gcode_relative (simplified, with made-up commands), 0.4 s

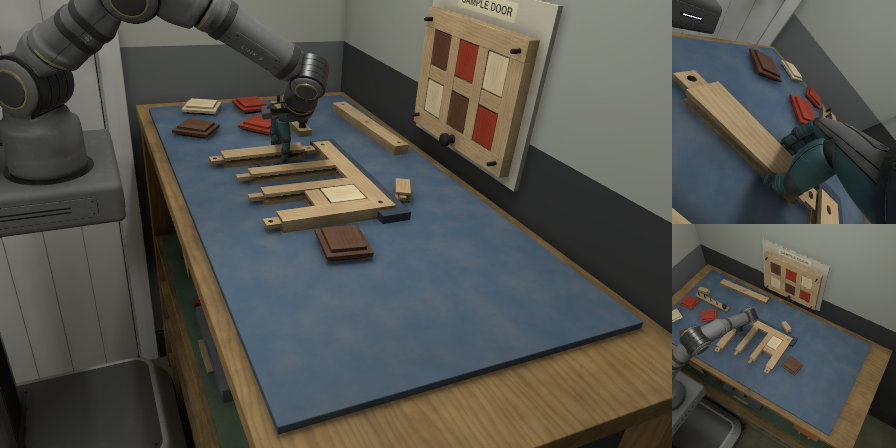R 493 -33 28, 0 4 -100, 1 100 4, 29, tips 13 18 104, 18 59 105, 3 59 105. Base. Camera 143 -1070 482, 37 79 -49, 92 -39 6

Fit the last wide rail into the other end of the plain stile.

G91 G1 X2.9 Y-1.4 Z-1.6 A-1.1 B0.0 C0.0 S13.9
